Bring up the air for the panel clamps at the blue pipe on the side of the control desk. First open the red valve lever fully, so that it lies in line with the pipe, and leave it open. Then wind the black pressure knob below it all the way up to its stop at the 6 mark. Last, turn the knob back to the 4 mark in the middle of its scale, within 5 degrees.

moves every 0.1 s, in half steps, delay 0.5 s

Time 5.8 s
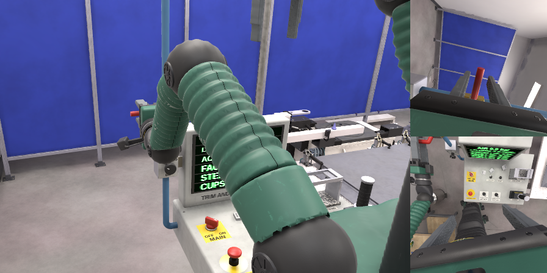C523 R543533473500600500579500561110e585502419 L457591506465500594500400500023e499534391

hold
hold
hold
L501490496
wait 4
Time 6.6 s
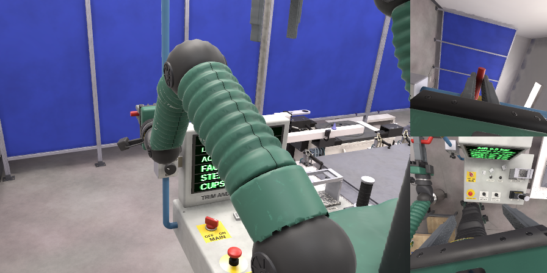C523 R543533473500600500579500561110e586502419 L457591506465500594500400500014e499534391

Le488504496
Le471508489
Le461510484
Le461514484
L501488496501500502500e470510487
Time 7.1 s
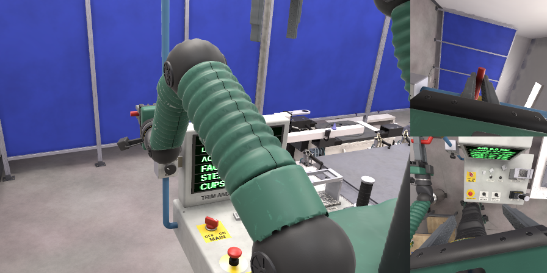C523 R543533473500600500579500561110e586502418 L457591506465501594500400501014e499533391

L501482496498500511500
L501476497495500521500
L503470497491502529500
L504466499490502531500
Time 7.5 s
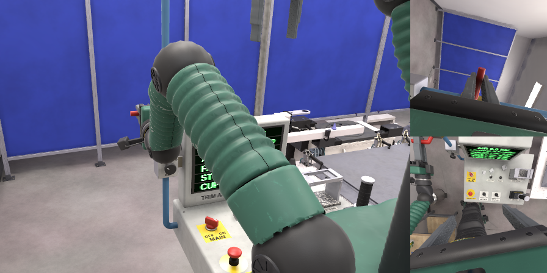C523 R543533473500600500579500561110e586502418 L457591506465501593500400501014e493535388

L506466498488500534500
L508464499488500534500
L510462499488500534500
L511462500491502535500
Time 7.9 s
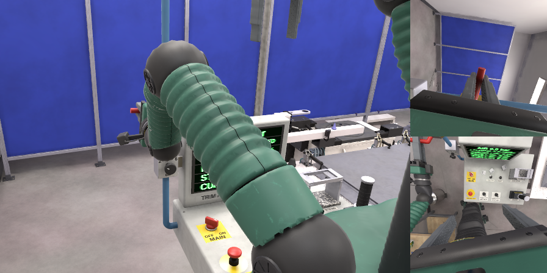C523 R543533473500600500579500561110e586502418 L458588506465501593514401506014e493533387

L513462500491502535500
L513464502490502533500
L515466501490500533500
L516466503490500533500
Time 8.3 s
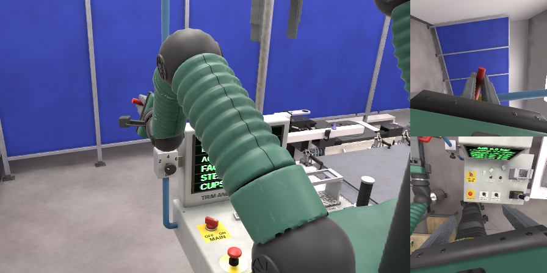C523 R543533473500600500579500561110e586502418 L459583507464501593538409516014e499528387

L518468502490502533500
L520468504491502535500
L520470504489502536500
L522472503489500536500
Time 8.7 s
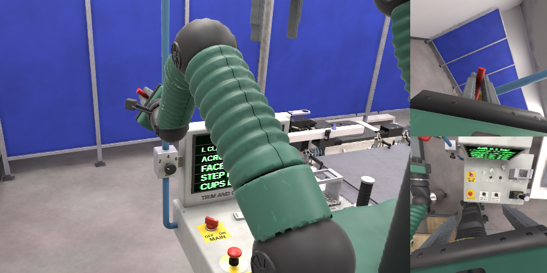C523 R543533473500600500579500561110e586502418 L462577508464501593562425524014e504525387

L523472505490500533500
L525474504490502533500
L525476504489502536500
L527476505489502536500
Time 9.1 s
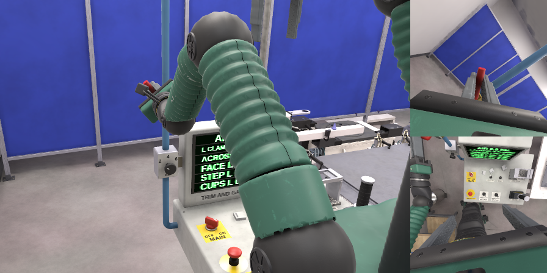C523 R543533473500600500579500561110e586502418 L466574509465501594577443530014e510523387

L527478505489502536500
L527480505489502536500
L527482505490502533500e512506509
L525484504493502528500e502506506
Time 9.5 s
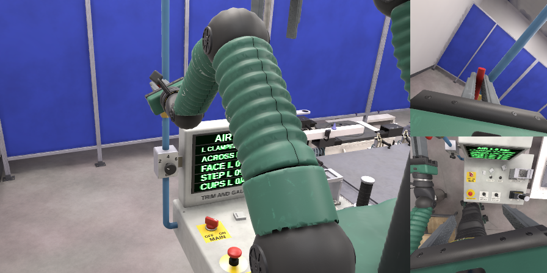C523 R542533473500600499579500561110e586502418 L470571511464501593588467534014e515521388

L520484502493502523500e498506505
L515486501497502516500e498508507
L510486499499502509500e496506506
hold
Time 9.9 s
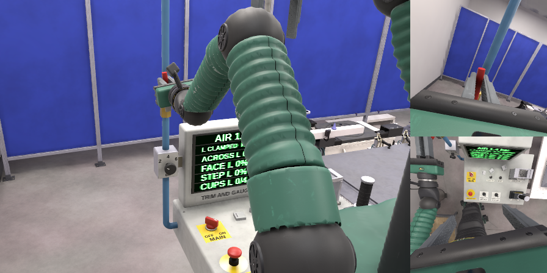C523 R542533473500600499579500561110e586502418 L476570513464501593593495536014e520521389

hold
hold
L508492497500500506517
hold
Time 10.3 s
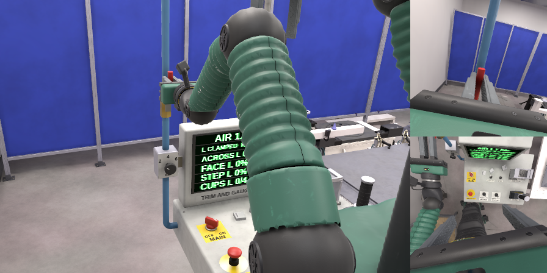C523 R542533473500600500579500561110e586502418 L477570514465501593593502535014e520521389

hold
hold
L504512488500500500511
L508520468
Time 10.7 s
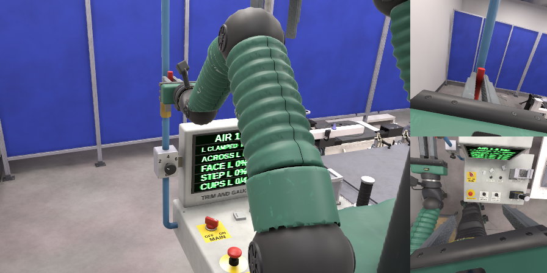C523 R542533473500600500579500561110e586502418 L477570514464500593593503536015e520522389

L514532449499500498505
L519546438501500496500
L518556441505500485506
L514560455510500475500
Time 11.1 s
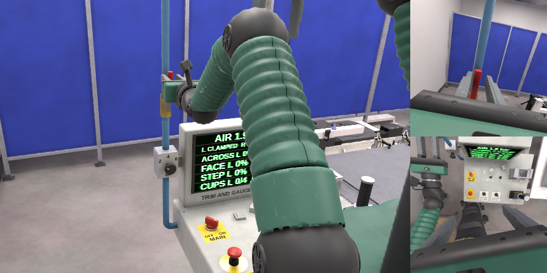C523 R543533473500600500579500561110e586502418 L479569513465499593593505535043e521522390

L508564470512500466506
L505566479513500464500
L502566482513502466500
L504564486513502466500
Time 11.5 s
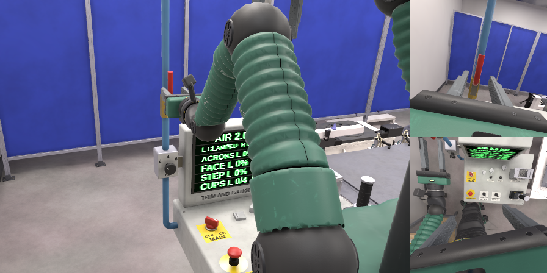C523 R543533472500600500579500561110e585502419 L482579502465500593593500535054e521520388

L502564489513500466500
L503564490513500466500
L504564492513500464500
L500564494513500464500
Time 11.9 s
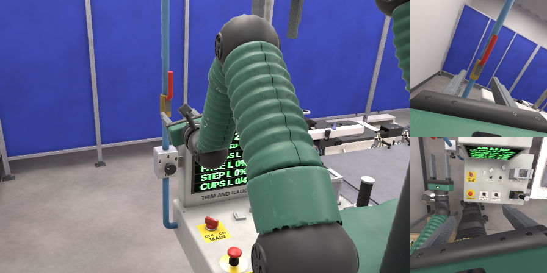C523 R543533473500600500579500561110e585502419 L484593498465500594590474534060e517526392

L502564493513500466500
L502564493513500466500
L502564493513502466500
L499564496512502466500
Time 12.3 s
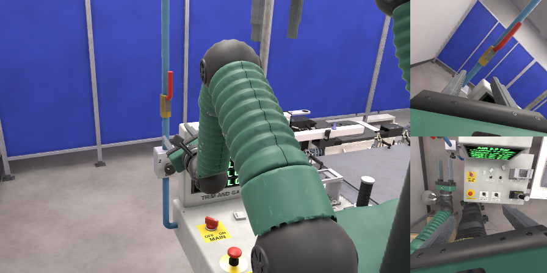C523 R543533473500600500579500561110e585502419 L484609496464500593578445530060e511537397

L499564503512500468500
L495564510512500473500
L491554524508502480500
L485538541
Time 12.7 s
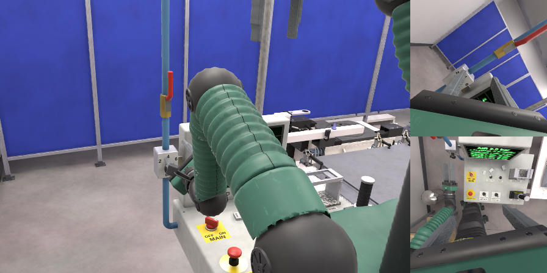C523 R543533473500600500579500561110e585502419 L484621496464500593564427524060e506549401

L481520549499500498500
L482506546
L486498539
L490494531
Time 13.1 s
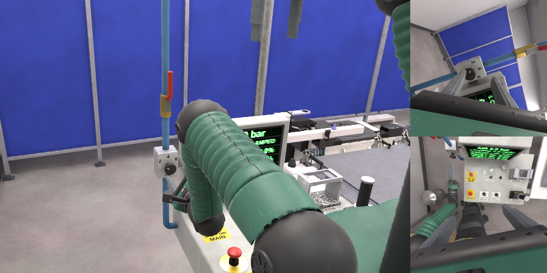C523 R543533473500600500579500561110e585502419 L483636500465499594547413517060e502564402

L494494519
L498494507
hold
hold
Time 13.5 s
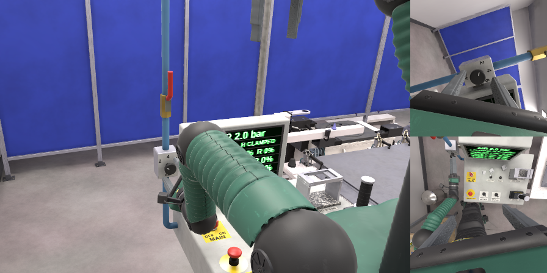C523 R543533473500600500579500561110e585502419 L479638509464499593547413517060e503572403

L499496496500500500460
L499496496500500500460
L499496498500500500460
L501496497500500500460
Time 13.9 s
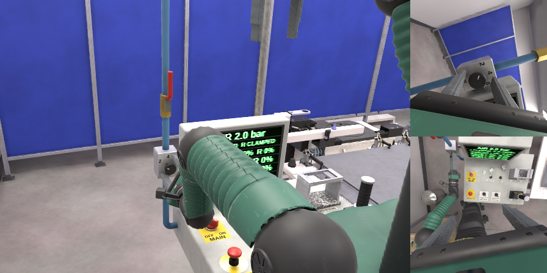C523 R543533473500600500579500561110e585502419 L478638512465500594547413518060e504574403

L504490499502500499490
L504492499502500499490
L504492499502500499490
hold
